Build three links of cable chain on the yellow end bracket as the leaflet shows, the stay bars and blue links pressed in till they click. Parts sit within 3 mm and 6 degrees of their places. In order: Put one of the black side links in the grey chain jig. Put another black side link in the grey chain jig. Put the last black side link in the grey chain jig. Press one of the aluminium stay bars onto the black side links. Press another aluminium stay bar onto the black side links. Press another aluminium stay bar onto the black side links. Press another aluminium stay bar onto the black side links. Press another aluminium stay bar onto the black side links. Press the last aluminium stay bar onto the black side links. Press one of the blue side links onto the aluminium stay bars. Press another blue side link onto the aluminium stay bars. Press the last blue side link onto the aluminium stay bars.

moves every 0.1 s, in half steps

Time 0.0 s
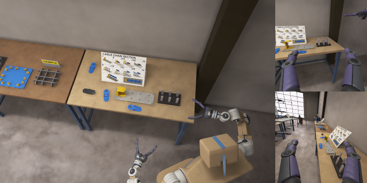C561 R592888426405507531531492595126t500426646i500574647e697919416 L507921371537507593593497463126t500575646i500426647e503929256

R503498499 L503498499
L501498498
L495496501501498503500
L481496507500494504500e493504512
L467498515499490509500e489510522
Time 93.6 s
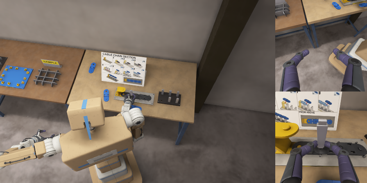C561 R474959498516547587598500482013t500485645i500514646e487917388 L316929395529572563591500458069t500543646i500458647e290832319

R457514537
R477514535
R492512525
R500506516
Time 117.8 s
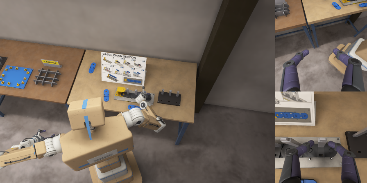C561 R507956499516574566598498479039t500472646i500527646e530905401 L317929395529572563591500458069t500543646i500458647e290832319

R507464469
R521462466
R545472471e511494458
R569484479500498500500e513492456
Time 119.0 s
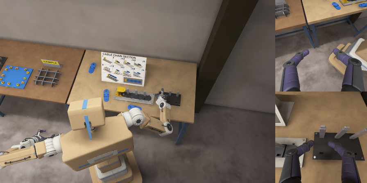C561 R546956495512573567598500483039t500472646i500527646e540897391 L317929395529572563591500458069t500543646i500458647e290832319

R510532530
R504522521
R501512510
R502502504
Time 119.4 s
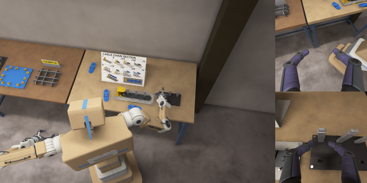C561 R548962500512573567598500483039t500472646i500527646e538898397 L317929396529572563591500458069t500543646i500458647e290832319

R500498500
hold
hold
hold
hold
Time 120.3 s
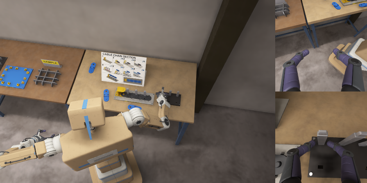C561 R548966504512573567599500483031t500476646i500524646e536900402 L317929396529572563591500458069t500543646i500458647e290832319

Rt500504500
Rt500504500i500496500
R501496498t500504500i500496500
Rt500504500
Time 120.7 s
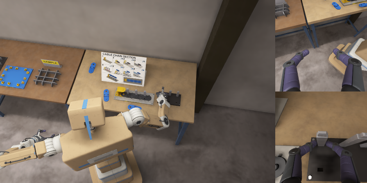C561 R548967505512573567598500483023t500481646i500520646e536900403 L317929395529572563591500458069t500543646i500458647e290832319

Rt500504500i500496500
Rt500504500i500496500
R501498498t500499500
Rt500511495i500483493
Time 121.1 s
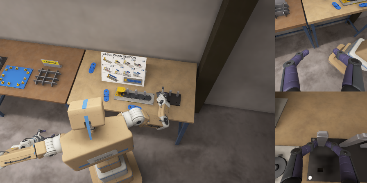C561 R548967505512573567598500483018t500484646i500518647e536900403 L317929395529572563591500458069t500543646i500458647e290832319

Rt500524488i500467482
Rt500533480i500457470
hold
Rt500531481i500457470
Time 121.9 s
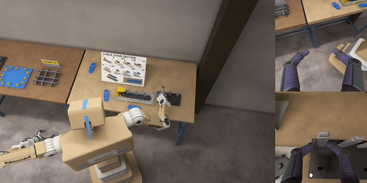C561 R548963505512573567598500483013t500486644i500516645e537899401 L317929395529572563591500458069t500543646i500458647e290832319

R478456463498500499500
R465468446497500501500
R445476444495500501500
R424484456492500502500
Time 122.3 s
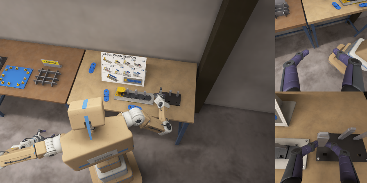C561 R540955494512575566598500483013t500486644i500516645e539898391 L317929395529572563591500458069t500543646i500458647e290832319

R407488472490500501500
R399490486489500503500e438548507
R393492496489500503500e421556515
R390492504e436540524
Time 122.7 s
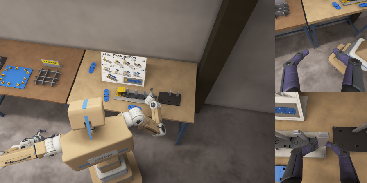C561 R519953490511579560598500482013t500486644i500516645e528906392 L317929395529572563591500458069t500543646i500458647e290832319

R393494507e477514530
R392494509504500500500e511492544
R395494507507500500500e528476562
R406498501510498499500e523472577
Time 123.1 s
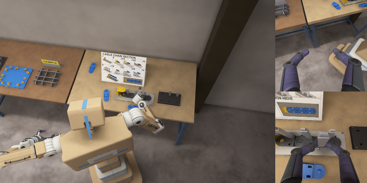C561 R495952493512578561598499482013t500486644i500516645e528906401 L316929395529572563591500458069t500543646i500458647e290832319

R408500501510498499500e506474595
R409500496508500498500e478478606
R413502494507500500500e453484600
R429508490504500500500e447490576
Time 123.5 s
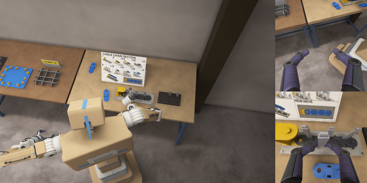C561 R476952493512574566598499483013t500486644i500516645e524901423 L316929396529572563591500458069t500543646i500458647e290832319

R446514493503500499500
R465524507
R478532522
R491530523
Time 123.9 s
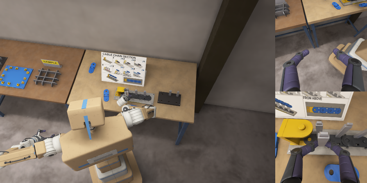C561 R467957496513573567598499482013t500486644i500516645e515903427 L316929395529572563591500458069t500543646i500458647e290832319

R499522518
R501512510
hold
R501500498
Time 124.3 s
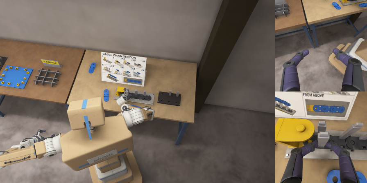C561 R466961499513573567598499482013t500486644i500516645e512906424 L316929395529572563591500458069t500543646i500458647e290832319

hold
hold
hold
R501502498501502498500
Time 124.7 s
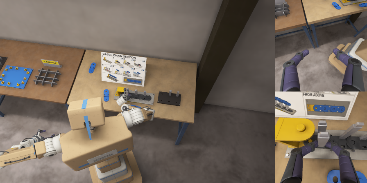C561 R466961498513573567598499482013t500486644i500516645e512906424 L316929395529572563591500458069t500543646i500458647e290832319

R500506500500502496500
R502508501
R501510498
R503512499
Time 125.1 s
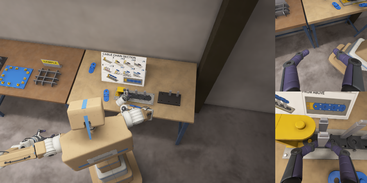C561 R466964499515573567598497482013t500486644i500516645e510906425 L316929395529572563591500458069t500543646i500458647e290832319

R503512499
R502514497
R502518497
R502518497
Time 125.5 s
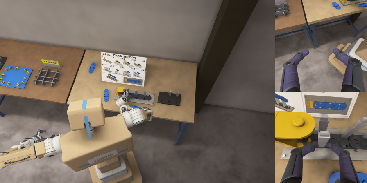C561 R466965499515572568598498481013t500487644i500516645e509907424 L316929395529572563591500458069t500543646i500458647e290832319

R504516498
hold
hold
R504506498498500499500t500516493i500475489
R502498497500500500500t500500501i500499500
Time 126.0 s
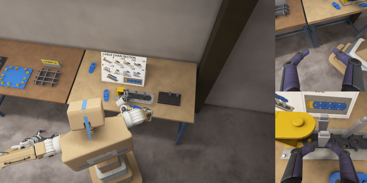C561 R466965499515572568598497481013t500487644i500516645e509907424 L316929395529572563591500458069t500543646i500458647e290832319

Rt500498500i500502500
R503500499t500496500i500503500
Rt500490500i500508500
Rt500488501i500509501
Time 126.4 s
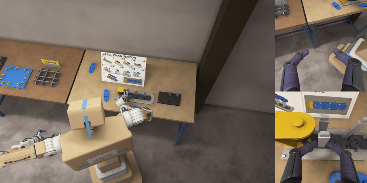C561 R466965499515572568598498481023t500482645i500521646e509907424 L316929395529572563591500458069t500543646i500458647e290832319

Rt500491501i500506500
Ri500503500
R501492494
R500482484
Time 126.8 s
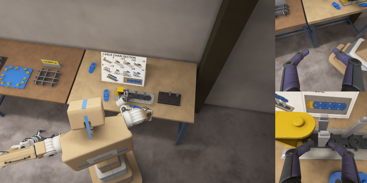C561 R466964498515572568598498481038t500473646i500527646e509907424 L316929395529572563591500458069t500543646i500458647e290832319

R505472477
R517464473e530476523
R538464472
R564468476
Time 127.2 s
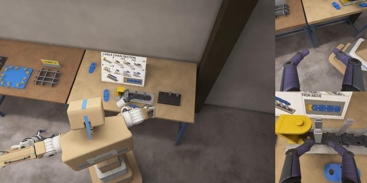C561 R469958493514572568598498482038t500473646i500527646e516902427 L316929395529572563591500458069t500543646i500458647e290832319

R584472481497500501500
R596476488
R601476491497500501500
R599476495499500502500e556496392
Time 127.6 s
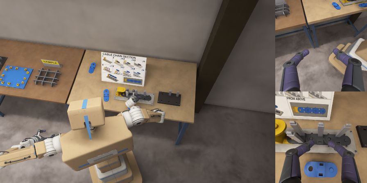C561 R488953490514574566598498482038t500473646i500527646e533899413 L317929395529572563591500458069t500543646i500458647e290832319

R600478497499500502500e534500394
R606480499e509510400
R611480497e479524408
R611480497497500501500e468526434
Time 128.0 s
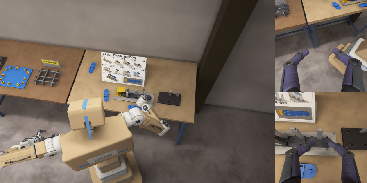C561 R510949489513574566598499482038t500473646i500527646e535902391 L317929395529572563591500458069t500543646i500458647e290832319

R610480496e475516468
R610484496497500501500e499500490
R607486497497500501500
R606486499497500501500
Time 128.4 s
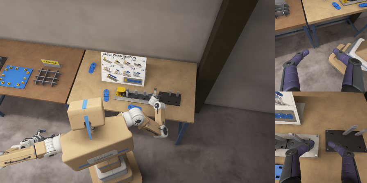C561 R530946488512575565598500483038t500473646i500527646e534902387 L317929395529572563591500458069t500543646i500458647e290832319

R607488501497500501500
R602492506497500501500
R597498510497500501500
R582508515
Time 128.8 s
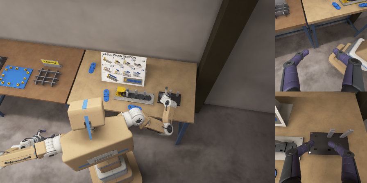C561 R555945490510577563599500483038t500473646i500527646e542895390 L317929395529572563591500458069t500543646i500458647e290832319

R562518521498500499500
R537530527
R519534530e502496536
R509528524
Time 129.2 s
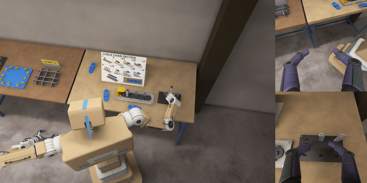C561 R564951495510578562599501483038t500473646i500527646e544893398 L317929395529572563591500458069t500543646i500458647e290832319

R505518515
R500508507
R499502502
hold
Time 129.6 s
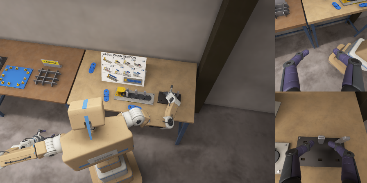C561 R565954498511578562599500483038t500473646i500527646e543893401 L317929395529572563591500458069t500543646i500458647e290832319

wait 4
R499496497
hold
R499498497
hold
hold
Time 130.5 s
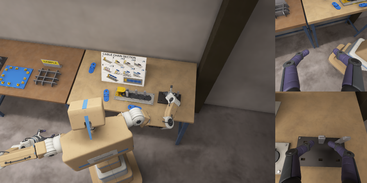C561 R565954498511578562599500483038t500473646i500527646e543893401 L317929395529572563591500458069t500543646i500458647e290832319

R502510508t500504500i500496500
R504522516
R504522516t500504500i500496500
R504514512t500504500i500496500
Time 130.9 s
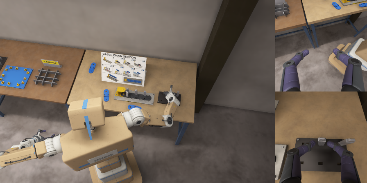C561 R565958501511578562599500483031t500477646i500524646e542894405 L317929396529572563591500458069t500543646i500458647e290832319

R501506505t500504500i500496500
Rt500504500i500496500
Rt500504500i500496500
Rt500504500i500496500
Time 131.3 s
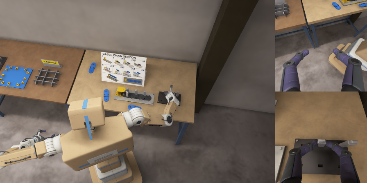C561 R565959502511578562599500483021t500481646i500519646e541894406 L317929395529572563591500458069t500543646i500458647e290832319

Rt500504500i500496500
Rt500504500i500496500
Rt500505498i500492497
Rt500517492i500473487
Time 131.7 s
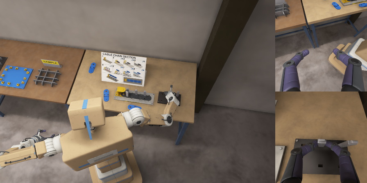C561 R565959502511578562599500483017t500484646i500518647e541894406 L317929395529572563591500458069t500543646i500458647e290832319

Rt500528484i500458473
Rt500530481i500456469
R501494498t500531481i500456469
R501480498i500456470
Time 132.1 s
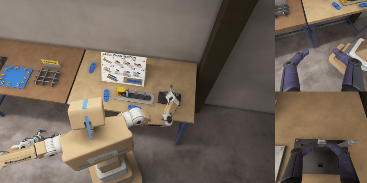C561 R565959502511578562599500483013t500486644i500516645e541894406 L317929395529572563591500458069t500543646i500458647e290832319

R499466495
R497458486t500530482
R495458474
R492470455
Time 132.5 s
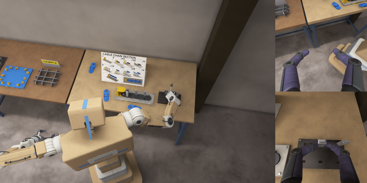C561 R565952499511577562599500483013t500486644i500516646e543893402 L317929396529572563591500458069t500543646i500458647e290832319

R485484444
R466492449
R444494461e486514454
R423496477e480518467
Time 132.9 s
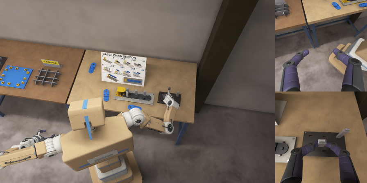C561 R558949489511577562599500483013t500486644i500516646e542895390 L317929395529572563591500458069t500543646i500458647e290832319

R408496486e473524479
R400496495e467528492
R397494501e467528501
R398494506e464528509
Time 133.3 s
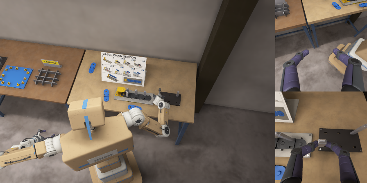C561 R536949488511577562599500483013t500486644i500516646e535901388 L317929395529572563591500458069t500543646i500458647e290832319

R399494509e448538513
R396494510e438542514
R398496511e453530516
R398496511e481510524
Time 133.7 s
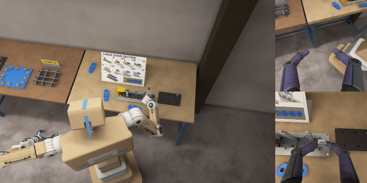C561 R514948490511578562599500483013t500486644i500516646e524909391 L317929395529572563591500458069t500543646i500458647e290832319

R400496510
R405498510
R415502509
R433508506
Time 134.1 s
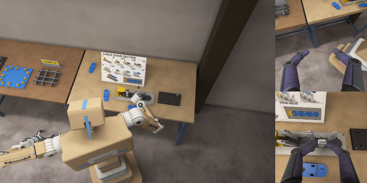C561 R493948493511578562598499483013t500486644i500516646e527906402 L316929395529572563591500458069t500543646i500458647e290832319

R447514506
R469518505
R486520503
R497514501
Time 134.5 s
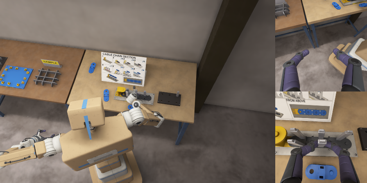C561 R486952495511577562598499483013t500486644i500516646e528904411 L316929395529572563591500458069t500543646i500458647e290832319

R500506500e492506498
Re493506496
hold
hold
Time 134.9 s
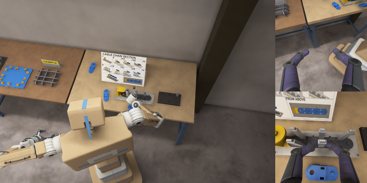C561 R485953495511578562599500483013t500486644i500516646e527904410 L317929395529572563591500458069t500543646i500458647e290832319

R501502498501504498500
R501506498500506496500
R503508499
R503510499
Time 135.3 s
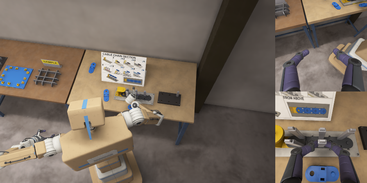C561 R485954495514577562598498480013t500486644i500516646e528903414 L316929395529572563591500458069t500543646i500458647e290832319

R501512498
R501512498
R501514498
R501516498
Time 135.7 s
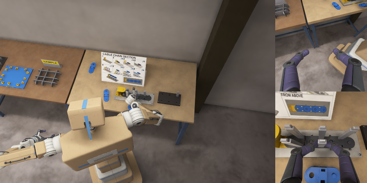C561 R485957495514577562598498480013t500487644i500516645e527903414 L317929395529572563591500458069t500543646i500458647e290832319

R502516497498500499500
Rt500529483i500455469
R502514497
hold
R502512497t500523488i500464480
